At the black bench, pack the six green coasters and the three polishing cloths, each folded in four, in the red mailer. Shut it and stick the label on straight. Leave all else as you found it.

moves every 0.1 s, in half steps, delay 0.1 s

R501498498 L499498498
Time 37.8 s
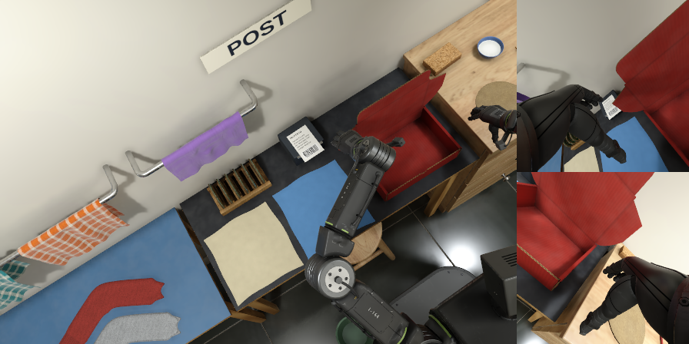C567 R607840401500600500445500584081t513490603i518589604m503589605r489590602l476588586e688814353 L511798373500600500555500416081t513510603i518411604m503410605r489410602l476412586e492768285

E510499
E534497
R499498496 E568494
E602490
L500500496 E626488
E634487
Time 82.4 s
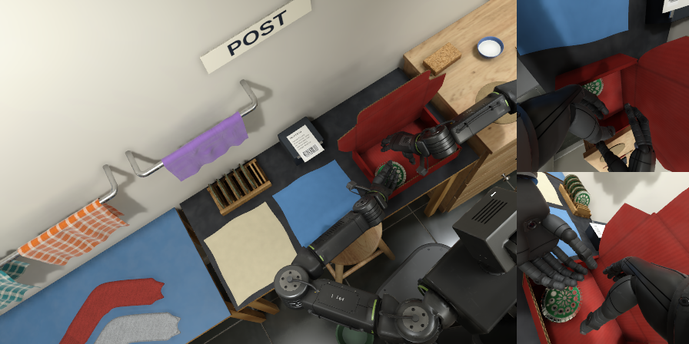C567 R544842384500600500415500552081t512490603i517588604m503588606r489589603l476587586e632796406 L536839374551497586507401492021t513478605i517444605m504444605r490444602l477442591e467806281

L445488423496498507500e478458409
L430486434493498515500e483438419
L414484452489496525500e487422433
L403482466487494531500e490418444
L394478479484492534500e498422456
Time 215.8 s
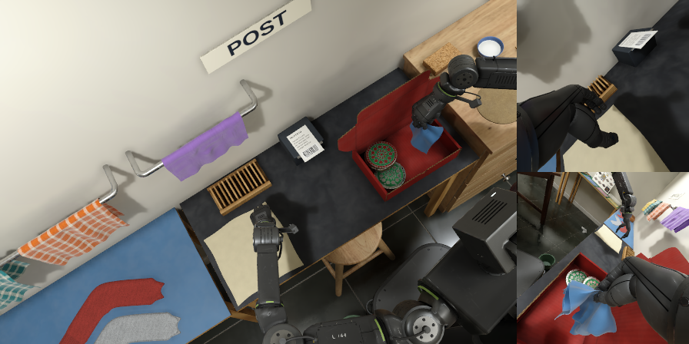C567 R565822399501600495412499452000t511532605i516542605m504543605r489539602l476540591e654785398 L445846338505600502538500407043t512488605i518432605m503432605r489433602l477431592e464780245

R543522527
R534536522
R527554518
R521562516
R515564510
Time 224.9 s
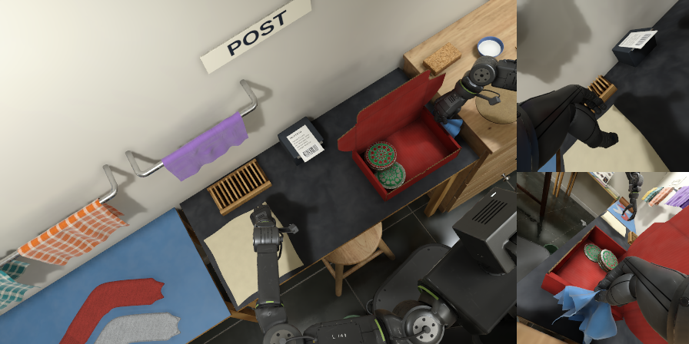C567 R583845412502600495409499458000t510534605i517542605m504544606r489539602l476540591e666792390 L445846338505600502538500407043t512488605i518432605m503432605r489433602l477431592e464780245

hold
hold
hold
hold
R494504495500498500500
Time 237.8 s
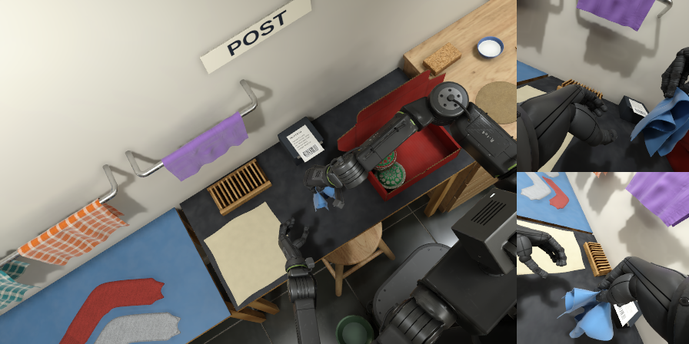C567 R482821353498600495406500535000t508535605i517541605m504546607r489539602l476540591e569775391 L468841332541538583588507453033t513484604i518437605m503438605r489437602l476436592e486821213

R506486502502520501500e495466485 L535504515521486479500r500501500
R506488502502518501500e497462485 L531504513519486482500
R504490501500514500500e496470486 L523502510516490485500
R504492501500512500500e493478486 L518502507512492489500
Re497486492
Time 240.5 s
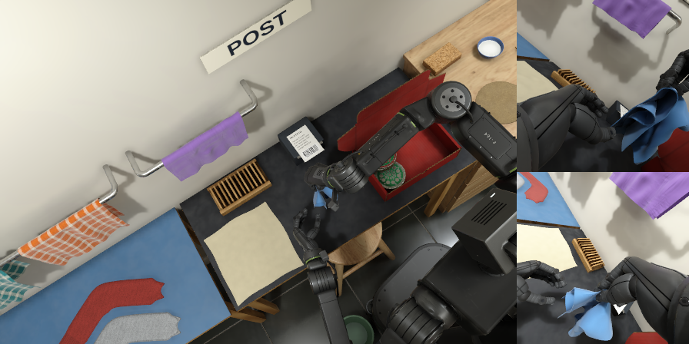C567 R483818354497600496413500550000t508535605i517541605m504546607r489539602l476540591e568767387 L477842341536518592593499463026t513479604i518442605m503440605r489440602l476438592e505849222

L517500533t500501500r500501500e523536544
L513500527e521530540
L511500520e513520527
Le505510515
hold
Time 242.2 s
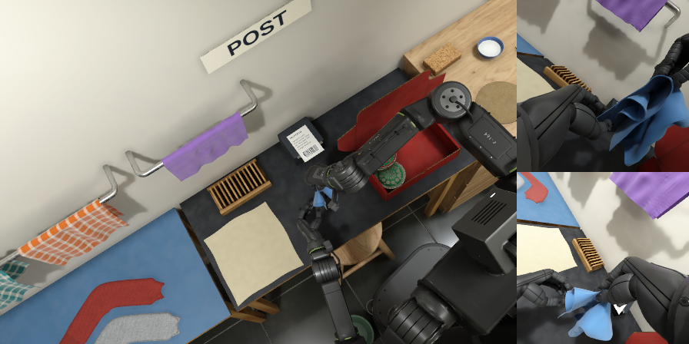C567 R483818354497600496413500550000t508535605i517541605m504546607r489539602l476540591e568767387 L479843348536518592593499463003t513466602i518452604m503449605r489447602l477446592e510856231

Lt500500502i500502501r500505500l500505500
Lm500504500r500505500l500505500
Lt500497500i500504500m500504500r500505500l500505500
Lt500495500i500505500m500504501r500505500l500505500
Lt500495500i500505500m500504500r500505500l500505500
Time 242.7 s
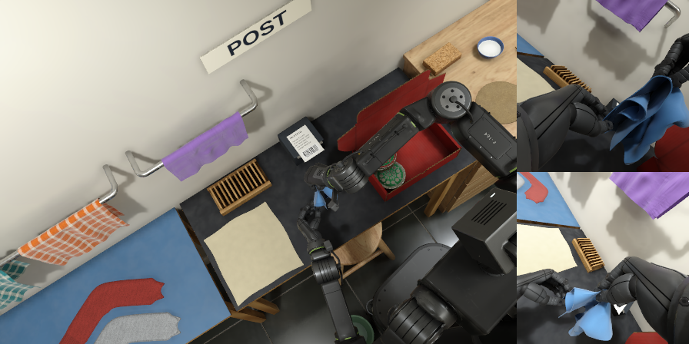C567 R483818354497600496413500550000t508535605i517541605m504546607r489539602l476540591e568767387 L479843348536518592593499463002t513468605i518453605m503454605r489456602l477455592e510856231

Lt500494500i500506499m500505500r500504500l500504500
Lt500491499i500507498m500506500
Li499505498m500502499
Lt501482494i499511496m500506497r500501500
Lt503472490i498515494m501508496
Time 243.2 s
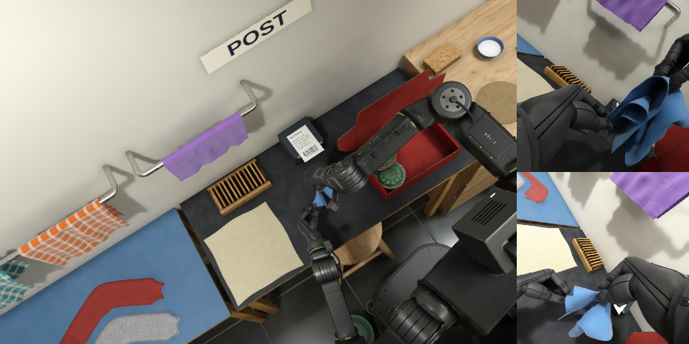C567 R483818354497600496413500550000t508535605i517541605m504546607r489539602l476540591e568767387 L479843348536518592593499463000t512468606i518456606m503458607r489461602l476460592e510856231

Lt503469487i498517493m501509496
Lt503469487
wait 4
Li499518492
hold
hold
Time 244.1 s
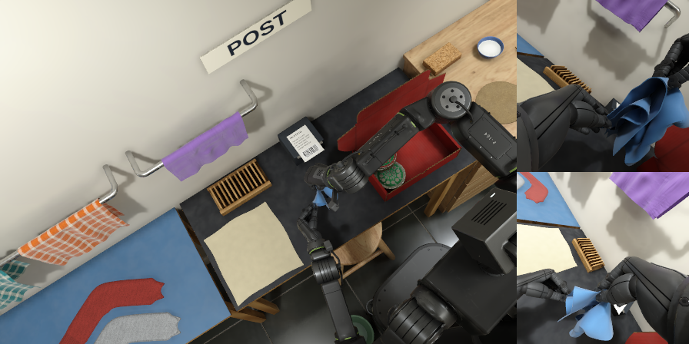C567 R483818354497600496413500550000t508535605i517541605m504546607r489539602l476540591e568767387 L479843348536518592593499463000t512465606i518456606m502459606r489462602l476460592e510856231

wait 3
R503496500t505512496i500494497m500494496r500501500l500501501
R503494500t505508498i500497499m500495497r500502500l500502501 L501498498
Rt505497499i500508501m500502498r500507500l500508500
R503492500t504499499i500503500m500498498r500506500l500506500 L500498497
R503492500t504493499i500510500m500504498r500509500l500508500
R504490501t503498500i500505499m500501500r500503500l501503500 L500498497
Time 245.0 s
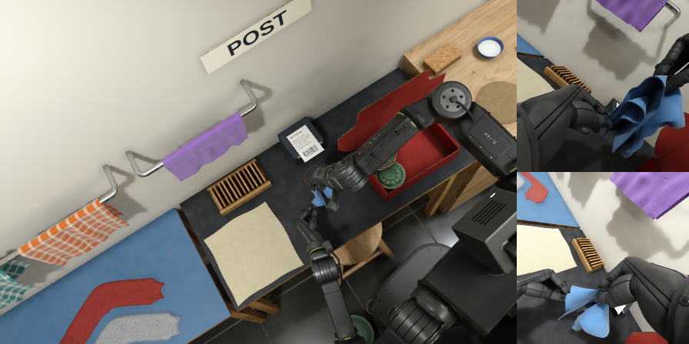C567 R483817354497600496413500550000t511533604i518544606m504546605r489544602l476546592e568767387 L479843347536518592593499463000t512465606i518456606m502459606r489462602l476460592e509855230

R519486509499502502500t502494500i500508498m500506500r500506500l501505500 L497496495
R537480519495504503500t500497500i500503499m500503500r500503500 L492492491
R556474527491506508500t499493500i500507500m500508500r500508500l500508500e559472533 L489486488
R563474531489506509500t499497500i500503500m500503500r500504500l500505500e572468536 L489482485499500502500
R557482526488508511500t500493500i500507500m500507500r500508500l500507500e566478534 L488476487494502510500
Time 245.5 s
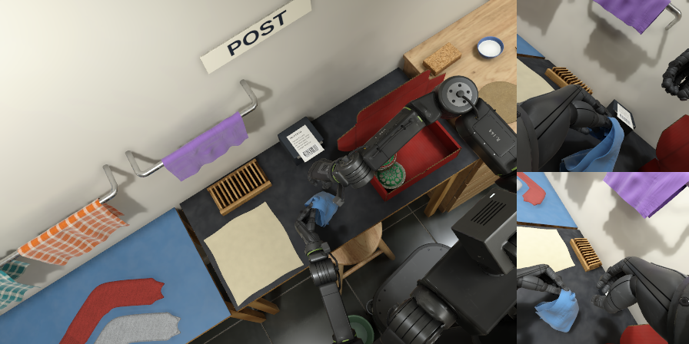C567 R487814356495600493414499551014t513526604i518553605m504552605r489552602l477554592e573765390 L478842346536518592593499463000t512465606i518456606m502459606r489462602l476460592e508854229

R545492518485508511500t500497500i500502500m500503500r500503500l500503500e555500532 L488470487487506521500
R535504515484510512500t500492500i500507500m500507500r500507500l500507500 L487462491481510528500
R531512513484510512500t500497500i500502500m500503500r500502500l500503500 L488458492478512531500
R529516509484510512500t500493500i500507500m500507500r500507500l500507500 L490454494478512531500
R529518506485510514500t500497500i500502500m500502500r500503500l500503500 L491452492478512531500
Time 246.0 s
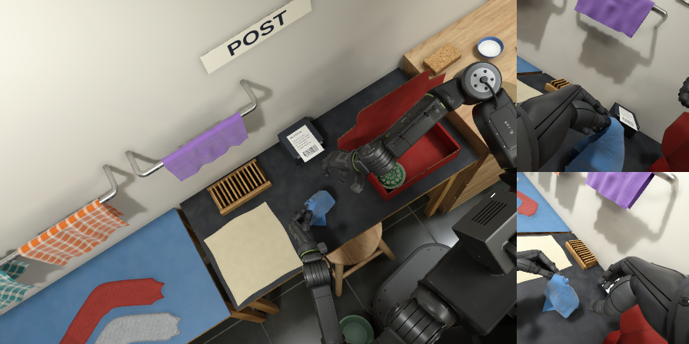C567 R496813360485597484418497557030t513518604i518561605m504561605r489561602l477563592e585764397 L474836343537532587591509459000t512465606i518456606m502459606r489462602l476460592e498846226

R527520505485510514500t500493500i500507500m500506500r500507500l500507499 L491448492480512533500
R524522505485510514500t500498500i500502500m500502500r500502500l500502499 L492446493480512533500
R522524506484510512500t500497500i500504500m500504500r500503500l500503500 L494446498480512533500
R520526504484510512500i500501500m500501500l500501500 L497446497478512531500
R519526503484510512500m500501500 L498444499477512533500
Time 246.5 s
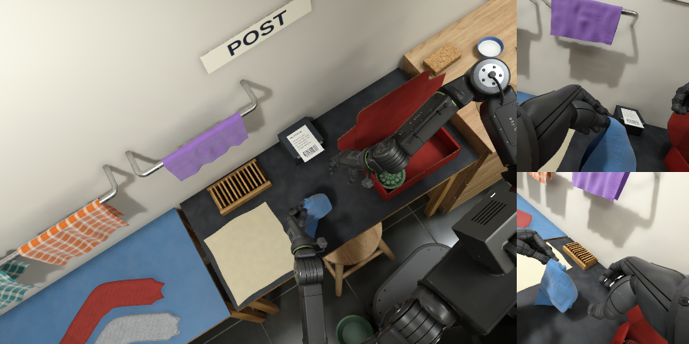C567 R501817361473593475423495564042t512512604i518567605m503567605r489567602l477569592e593770402 L472826342534553578583522448000t512465606i518456606m502459606r489462602l476460592e484832224

R516524500485510514500 L501444498477512533500
R514524499485510514500e521530513 L503444500480510533500
R513524498485510514500m500499500r500499500l500499500 L503446500480510533500
R511524499484510512500 L504444501480512533500
R510524498484510512500t500501500m500500501 L503444503477512533500
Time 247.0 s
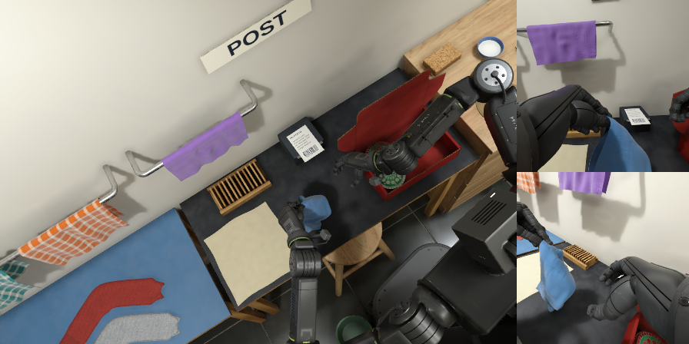C567 R504823361462586467429495570043t512511604i518567605m503567605r489568602l477569592e597777405 L471815341524572565571532438000t512464605i518456606m502459606r489462602l476460592e475820228

R508526499483510514500i500499500m500499500 L505442504478512531500
R510526498484510515500i500500501m500499500r500499500 L505442504478512531500
R510528498485510514500i500499500 L506440505480512533500
R508528497485510514500i499500500l500499500 L506440505478512534500e473456553
R508528497485510514500t500501500i500499500 L506440505478512531500e474446549
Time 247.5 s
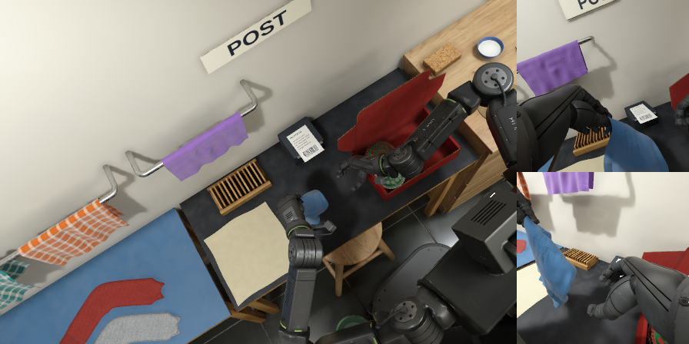C567 R505828361451578460434497575042t512512604i518567605m503566605r489567602l477569592e601787407 L471803342510586550557536426000t512463605i519456606m502459606r489462602l476460592e469813238

R508528497485510514500 L503440505478510531500e476438543
R510526498487508512500i500499500 L503446503481510528500e483436538
R507522498488508511500 L503452503482508527500e485444529
R507518498489506509500 L504462501486508522500e490454521
R505514497492506506500 L503470500490506518500i497518492e494464516
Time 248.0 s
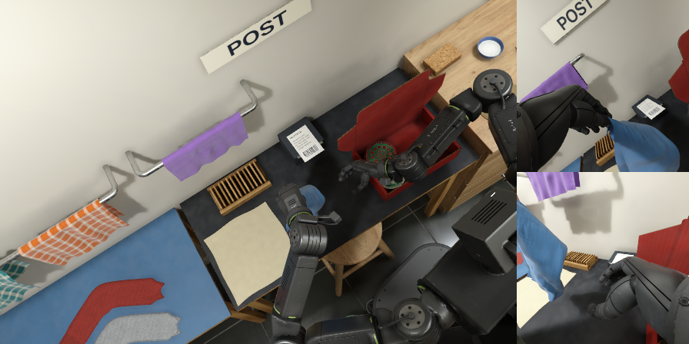C567 R506833360442569457439499580041t513513604i518566605m503566605r489567602l477568592e604797407 L471793343494593537543536417000t511462605i519456606m502459606r489462602l476460592e464800247

L503480500
R503502497497502503500
hold
L503498500500500500500
hold
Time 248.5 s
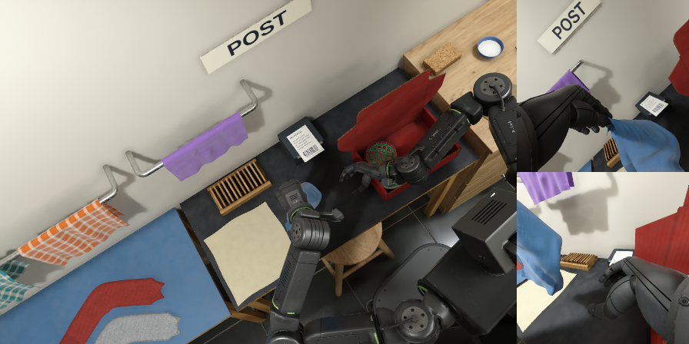C567 R506836360438564455442500581041t513513604i517566605m503566605r489567602l477568592e605800407 L471788343487594532537535414000t511462605i519456606m502459606r489462602l476460592e463796249

hold
hold
hold
hold
hold
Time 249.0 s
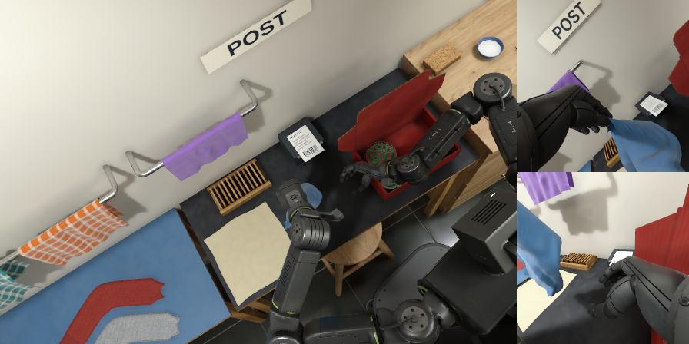C567 R506836360438564455442500581041t513513604i517566605m503566605r489567602l477568592e605800407 L471788343487594532537535414000t511462605i519456606m502459606r489462602l476460592e463796249

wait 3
L499506513e499494504
L498512530e498486517
L495518549e496480526
R502500501 L494522561e495478536
L492526570e495474543
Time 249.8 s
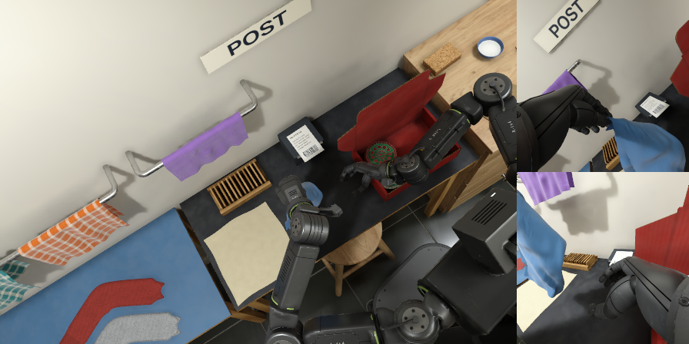C567 R506835360438564456442500581041t513513604i517566605m504566605r489567602l477568592e605800407 L470790347487594532537534414000t511461605i519457606m502459606r489462602l476460592e463794251

L493528576e495476549
L491532574e498488554
L489536570e500502555
L488544563
L484548558
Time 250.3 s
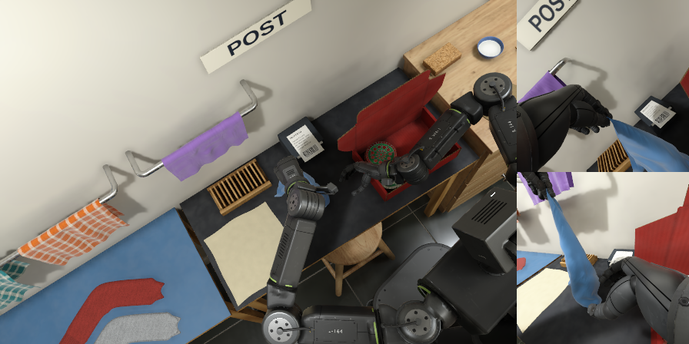C567 R506836360438564456442500582041t513513604i517566605m503566605r489567602l477568592e605800407 L468796363487594531537534414000t511461605i519457606m502459606r489462602l476460592e462790261

L484550549
L486550541
L490542533
L493532523499498502500
L498518514
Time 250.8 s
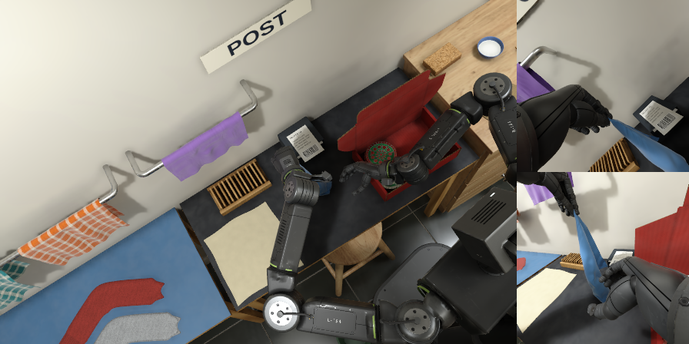C567 R506836360438564455442500582041t513513604i517566605m503566605r489567602l477568592e605800407 L465807374487594531537534414000t511461605i519457606m502459606r489462602l476460592e463795268

L499510504
L507508492
L513514482
L519522472
L523530467498500499500
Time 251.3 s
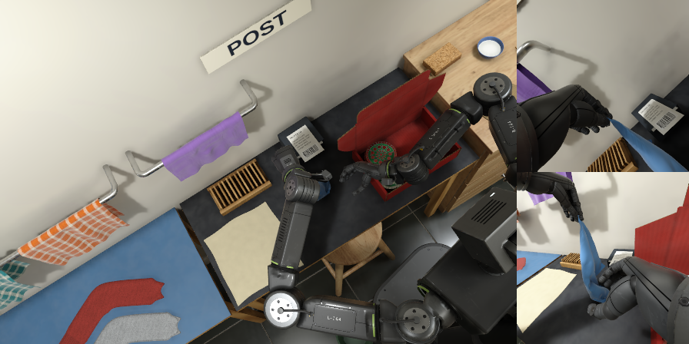C567 R506836360438564455442500581041t513513604i517566605m504566605r489567602l477568592e605800407 L465810374486594531538534414000t511461605i519457606m502459606r489462602l476460592e463796269

L527534463497502497500
L527538460494502498500
L528538458494502498500
L528540458494502498500
L530540460493502496500
